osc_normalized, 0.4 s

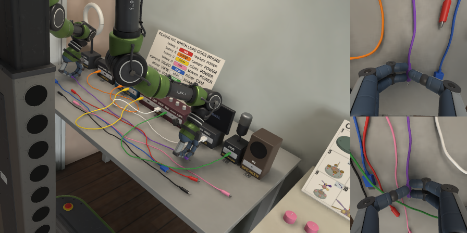R 318 -350 23, -1 0 -100, 100 3 -1, 0, tips 0 -7 127, 12 9 132, -12 9 131. L 324 394 23, 0 0 -100, -100 4 0, 0, tips 0 8 127, 12 -9 131, -12 -9 131. Base. Camera -491 -863 742, 70 51 -50, 66 -73 18

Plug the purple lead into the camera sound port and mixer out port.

[0.059, 0.295, 0.161, -0.040, -0.067, 0.385, 1.00, 0.000, 0.000, 0.000, 0.000, 0.000, 0.000, 0.000, 0.000, 0.000, 0.050, -0.084, 0.115, -0.017, -0.013, -0.355, 1.00, 0.000, 0.000, 0.000, 0.000, 0.000, 0.000, 0.000, 0.000, 0.000, 0.000, 0.000, 0.000]
